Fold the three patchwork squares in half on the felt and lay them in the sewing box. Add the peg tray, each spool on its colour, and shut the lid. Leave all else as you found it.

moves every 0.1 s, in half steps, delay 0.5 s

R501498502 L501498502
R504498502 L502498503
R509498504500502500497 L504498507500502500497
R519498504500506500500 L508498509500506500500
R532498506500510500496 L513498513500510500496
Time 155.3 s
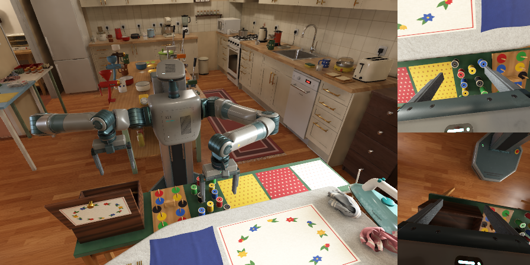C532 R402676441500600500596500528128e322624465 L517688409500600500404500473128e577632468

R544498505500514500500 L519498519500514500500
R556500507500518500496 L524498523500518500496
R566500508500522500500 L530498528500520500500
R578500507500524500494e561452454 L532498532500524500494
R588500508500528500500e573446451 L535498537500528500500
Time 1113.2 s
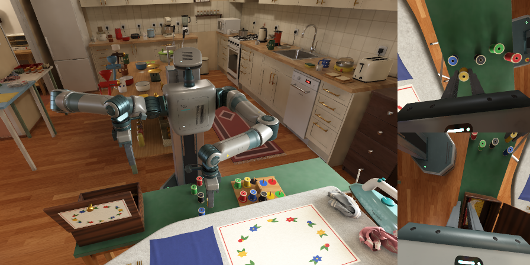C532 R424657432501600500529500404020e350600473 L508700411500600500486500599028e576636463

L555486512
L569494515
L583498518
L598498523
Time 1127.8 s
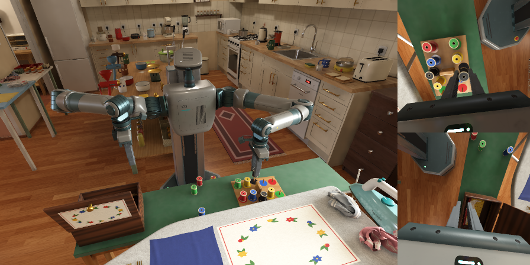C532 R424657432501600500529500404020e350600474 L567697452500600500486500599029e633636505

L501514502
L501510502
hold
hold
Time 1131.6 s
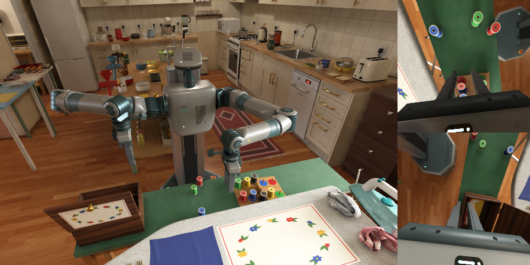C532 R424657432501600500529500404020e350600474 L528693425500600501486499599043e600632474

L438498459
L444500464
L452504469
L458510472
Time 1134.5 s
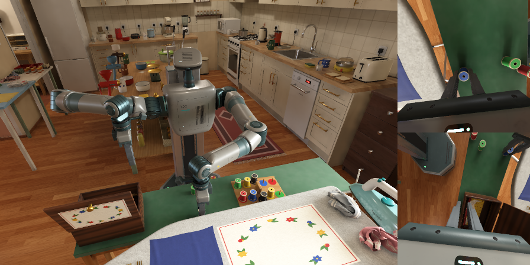C532 R424657432501600500529500404020e350600474 L498709403500600500486500599029e562641460

hold
L501488502
L501478502
L501460502
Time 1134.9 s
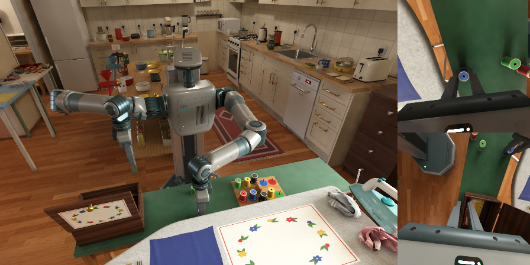C532 R424657432501600500529500404020e350600474 L498709403500600500486500599029e562640460

L499448503
L499438503
L502436503
L508440505
L514446508
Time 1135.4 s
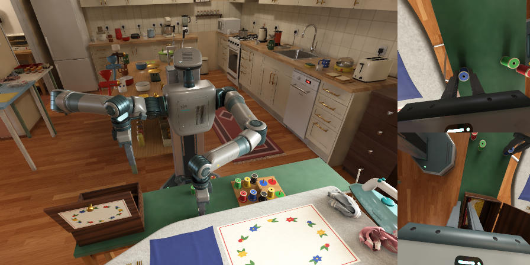C532 R424657432501600500529500404020e350600474 L498707403500600500486500599029e562640460

L521452510e515472505
L530462514e526478507
L540476518e537482510
L548486524e547494510
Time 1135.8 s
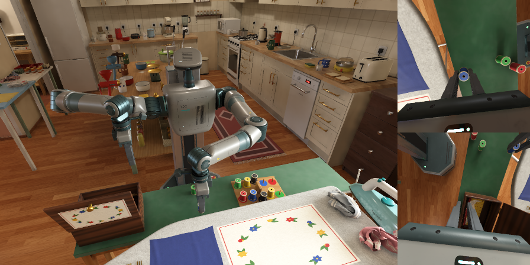C532 R424657432501600500529500404020e350600474 L498698403500600500486500599029e561635460

L557494530e559498515
L569496537
L581498546
L590498552
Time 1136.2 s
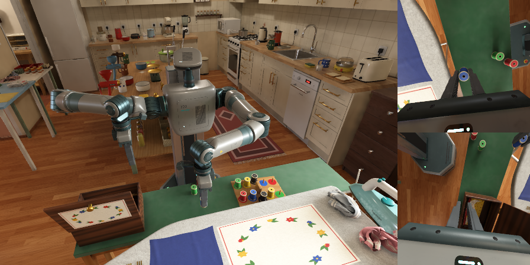C532 R424657432501600500529500404020e350600473 L501690404500600500486500599029e564630461

L599500558
L603500562
L608498566e608506555
L612498569e608500562
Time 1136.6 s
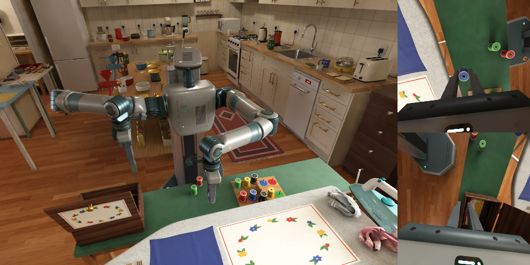C532 R424657432501600500529500404020e350600473 L511689409500600500486500599029e574629463

L613498570
L613498570
L613498570
L609498568
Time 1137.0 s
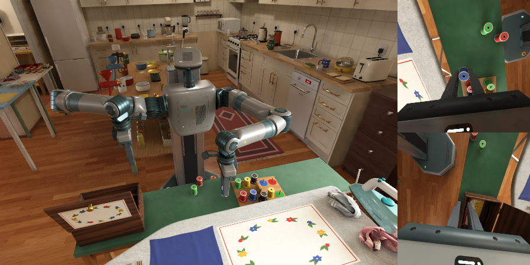C532 R424657432501600500529500404020e350600474 L526690418500600500486500599029e591630470

L606500566
L599500563
L591500558e566502574
L583500552
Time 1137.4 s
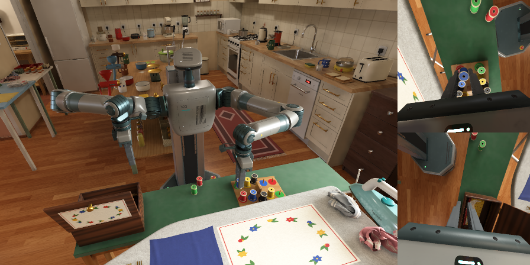C532 R424657432501600500529500404020e350600474 L545689429500600499486501599029e609631481

L570498543
L559500536
L547504529
L537508524
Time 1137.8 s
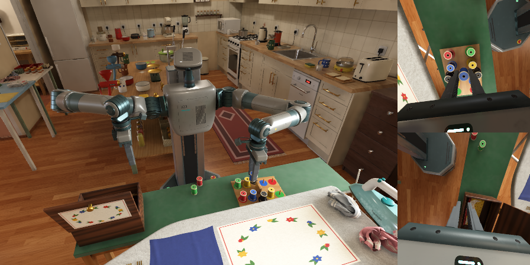C532 R424657432501600500529500404020e350600474 L562690439500600500486500599029e623632494

L529514520
L521520515
L514528510
L506532506
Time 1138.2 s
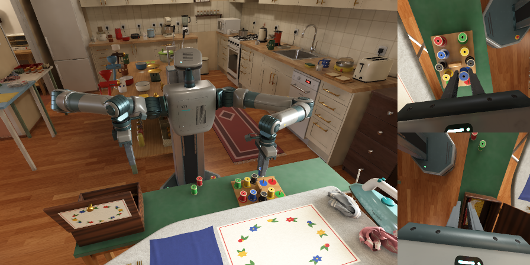C532 R424657432501600500529500404020e350600474 L573690446500600500486500599029e632632505

L502526503
hold
hold
hold
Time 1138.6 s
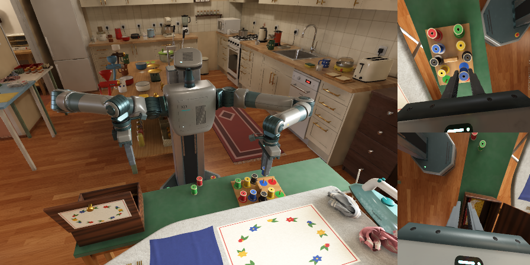C532 R424657432501600500529500404020e350600474 L578692449500600500486500599029e636634510

hold
L500500500
L500504500
L500506500
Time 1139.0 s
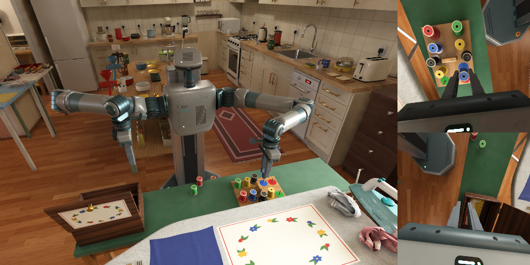C532 R424657432501600500529500404020e350600474 L578697449500600500486500599029e636637511

L501510502
L501512502
L501514502
L501514502
L501514502
L501512502
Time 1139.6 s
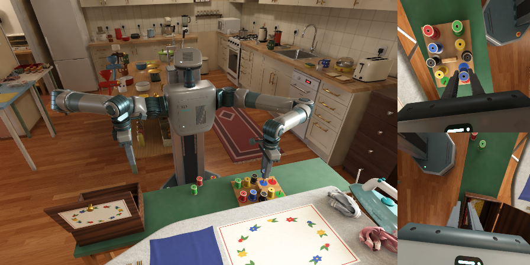C532 R424657432501600500529500404020e350600474 L578697449500600500486500599029e636637511

L501510502
hold
hold
hold
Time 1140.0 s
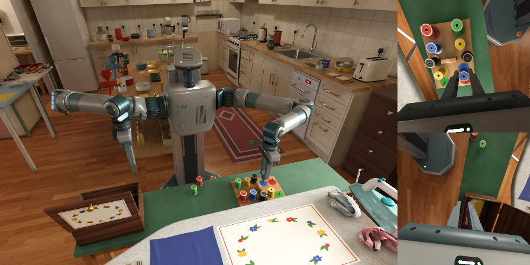C532 R424657432501600500529500404020e350600474 L578700449500600500486500599029e636638511

hold
L499508503
L499516503
L499522503
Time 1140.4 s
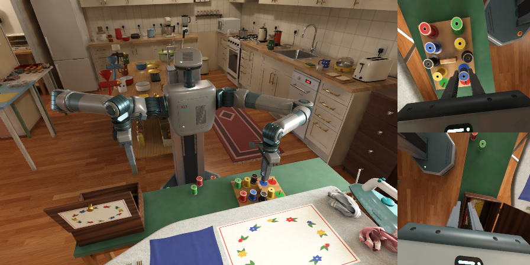C532 R424657432501600500529500404020e350600474 L578702449500600500486500599029e636639511

L501524502
L501516502
L501508502500500500511
hold
hold
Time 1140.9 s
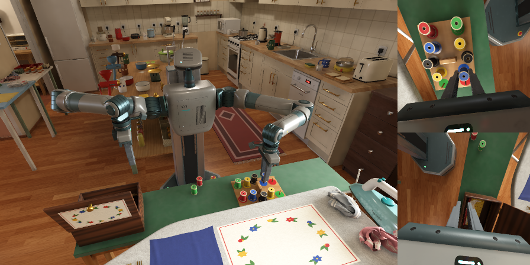C532 R424657432501600500529500404020e350600474 L578703449500600500486500599029e636640511

hold
hold
hold
L499486503
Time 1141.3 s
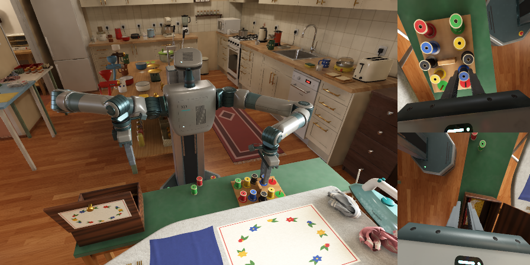C532 R424657432501600500529500404020e350600474 L578706449500600500486500599037e636642511

L499470503e500482500
L500452500e498474497
L497442502e498470497
L478442502e490472485
L454448503e478470469
L431464503
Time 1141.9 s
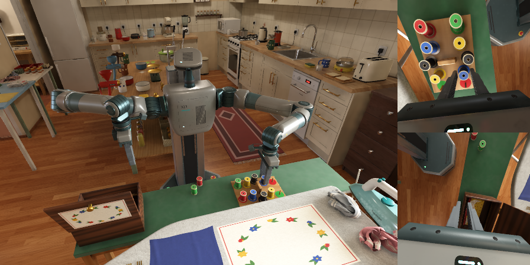C532 R424657432501600500529500404020e350600474 L578706449500600501486500599040e636642511

L415480504499500498503
L402492506
L393496506
L386498506
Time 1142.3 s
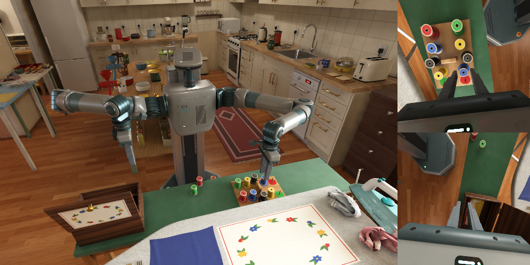C532 R424657432501600500529500404020e350600474 L577698449500600500486500599040e636637510

L378500506
L374500507
L371500506
L371498506e411490424
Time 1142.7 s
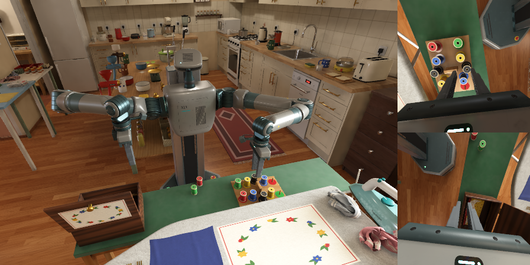C532 R424657432501600500529500404020e350601474 L565693449501600500486500599043e630634502

L373500505e406490427
L378500506
L383500506
L391500508
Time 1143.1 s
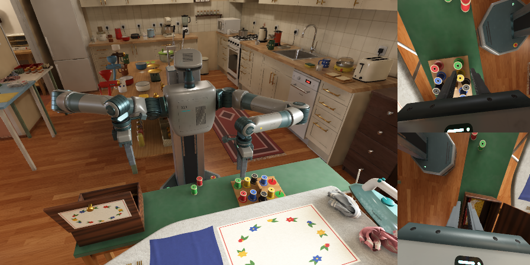C532 R424657432501600500529500404020e350601474 L546694450501600500486500599043e619633490

L400500507499500503500
L413500505
L425500505
L438504504
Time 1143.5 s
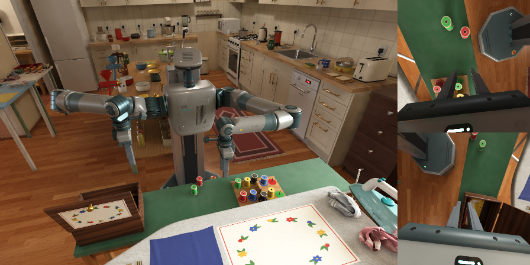C532 R424657432501600500529500404020e350600474 L525694450501600500486500599043e604631477

L448512504
L460520504
L469526503
L482534502
